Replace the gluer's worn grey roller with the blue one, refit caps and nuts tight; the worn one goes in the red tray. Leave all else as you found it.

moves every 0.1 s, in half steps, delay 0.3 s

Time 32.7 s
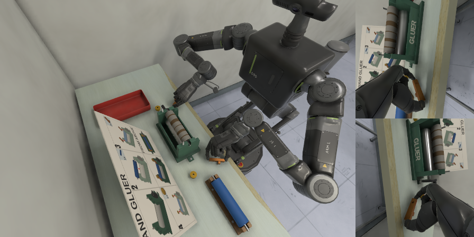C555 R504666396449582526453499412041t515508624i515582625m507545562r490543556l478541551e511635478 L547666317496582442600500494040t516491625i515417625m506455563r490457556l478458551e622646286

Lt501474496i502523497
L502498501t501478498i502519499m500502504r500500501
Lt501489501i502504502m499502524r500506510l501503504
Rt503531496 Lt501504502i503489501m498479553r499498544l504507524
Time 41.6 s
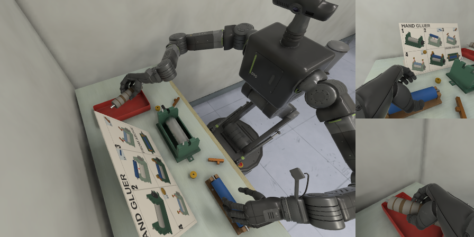C555 R442642383447576463424477561033t515520624i521568625m504568625r487566621l472566609e505624464 L551647277460578548586514549058t515490624i521416625m504417625r487416621l472414609e665635283

hold
hold
R501498503500500500500
hold
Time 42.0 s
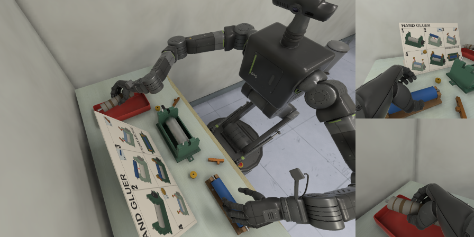C555 R431648382443577473435478573033t515520624i521568625m504568625r487566621l473566610e504621450 L551647277460578548586514549058t515490624i521416625m504417625r487416621l472414609e665635283

hold
R505502504 L500508500
R506508506e499494504 L501520498
R508518507e498490506 L499534497
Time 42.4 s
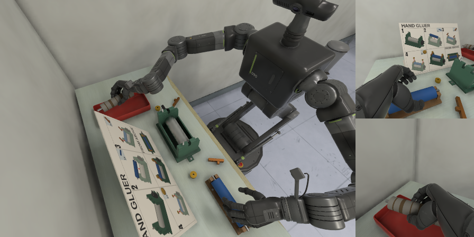C555 R431648382443577473436478573033t515520624i521568625m504568625r487566621l473566610e504621450 L551647277460578548586514549058t515490624i521416625m504417625r487416621l472414609e665635284

R508522507e496488505 L499538496
R510528508t502537487r501495499l499499499e498494506 L497540497
R508526507500502500500e499496502 L496536499
R505524504e501498498 L497528501
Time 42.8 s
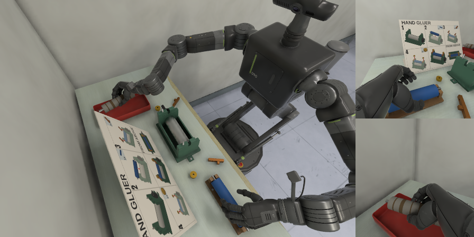C555 R432651382443577473436478573033t515520624i521568625m504568625r487566621l473566610e504620451 L551652276460578548586514549058t515490624i521416625m504417625r487416621l472414609e665636284

R503524503e499500496 L500520500500500500500t500497500i500503500m500503500r500503500l500502500
R501524503e499498496 L499512502t500495500i500505500m500505500r500505500l500504500
R501520503e499498496 Li500505500m500505500r500505500l500504500
R501514503e499494496 L501500503t500496500i500505500m500505500r500505500l500504500
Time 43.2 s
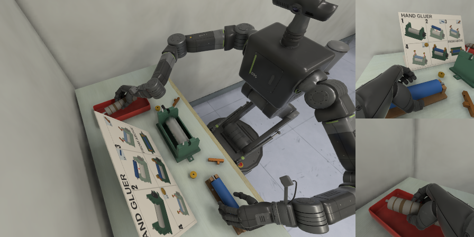C555 R433657383442577473436478574033t515520624i521568625m504568625r488566622l472566609e503620451 L550659275460578548586514549058t515490624i521417625m504417625r487416621l472414609e665640286

R501508503e499492496 Lt500496500i500505500m500505500r500505500l500504500
R501504503i499482494m501490496l501498500e499490496 L501500503t500496500i500505500m500505500r500505500l500504500
R501502503e499490496 Lt500496500i501505500m500505500r500505500l500504500
R503502503e499490496 L501500503t500501500i501505500m500505500r500505500l500504500
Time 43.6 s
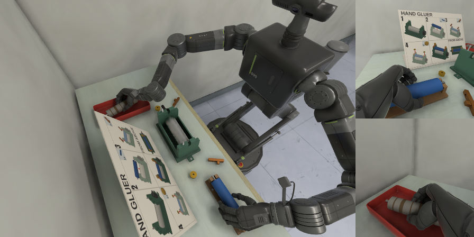C555 R433662383442577473436478574033t515520624i521568625m504568625r488566622l472566609e503619451 L550661275460578549586514549046t515484624i521423625m504423625r487422621l472419609e664641286

Re499488497 L502500501i500504500m500505500r500505500l500504500
R501498503 Li500504500m500505500r500505500l500504500
Li500502500m500505500r500505500l500504500
Lt500492499i500503499m500502499r500505500l500507500
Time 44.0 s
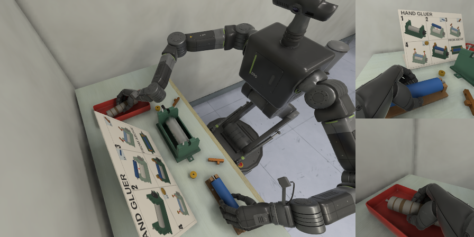C555 R433663383442577473436478574033t515520624i521568625m504568625r488566622l472565609e503617450 L550661275460578548586514549039t515483625i521429625m504430625r487429621l472424609e664641286

Lt501478496i499510498m500505498l500506500
Lt503466490i499517495m500508496
L501496503t504464488i499519494m500510496
Lt504464487i499522493m500513495r500502500l501502500
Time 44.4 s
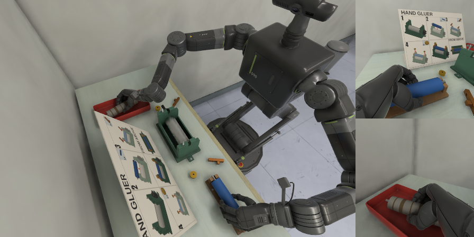C555 R433663383442577473436478574033t515520624i521568625m504568625r488566622l472565609e503616450 L550662275460578549586514549036t515482624i521431625m504432626r487435621l472431609e664641286

Lt503465488r501505498l501503500
L500494500r501506498
hold
Lt504464487r500504499l500502499
hold
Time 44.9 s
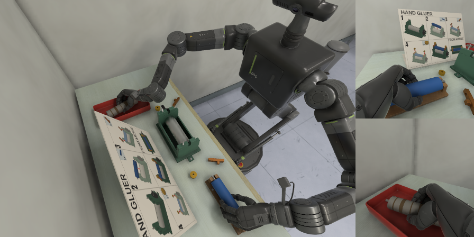C555 R433663383442577473436478574033t515520624i521568625m504568625r488566622l472565609e503616450 L550662275460578549586514549032t515479624i521431625m503432625r487436622l473435609e664642286

hold
Rt501520496i499491498m500495499r500497499l501500500 L502486501
Rt500501500i500499500m500499500r500499500l499500500e499488497 L502478501
R501494503t500499500i500501500m500501500r500501500l500501500 L501462503
R502492501t500499500i500502500m500502500r500502500l500502500e499482496 L501452504
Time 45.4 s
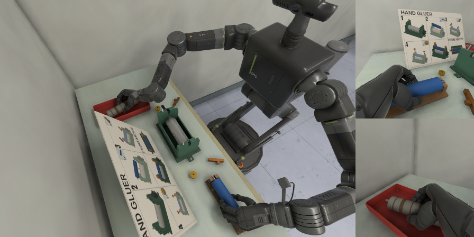C555 R433663383442577473436478574033t515520624i521568625m504568625r488566622l472565609e503616450 L550661275460578549586514548032t515479624i520431625m503433625r487437621l472436609e664642286

R501492503i500503500m500503500r500503500l500503500e499486496 L497436509497500503500
R501492503i500502500m500501500l500502500 L494426517496500507500
R501488504t500495499i500507500m500506500r501509500l500509500 L492414523494500511500
R501478503500498500500t500491500i500511500m500512500r500514500l500515500 L488410530494500513500
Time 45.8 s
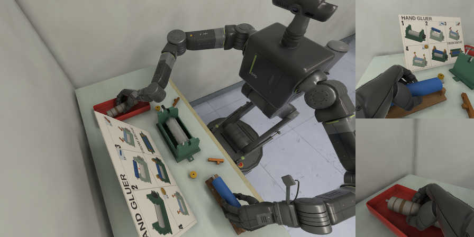C555 R433662383442577473436478574038t515517625i521570625m504570625r488568622l472567609e503614450 L550655275460578548586514549032t515479624i520431625m503433625r487437621l473437609e664639285

R504458506506492500500t500488500i500516500m500516500r500515500l501520500 L480420540494502513500
R508442507515484499500t500486500i500517500m500517500r500518500l501519498 L473438550494502513500
R514428509528472499500t500488500i500514500m500514500r500515500l501513497 L464454564494500513500
R522428511537462497500 L457466572494500513500
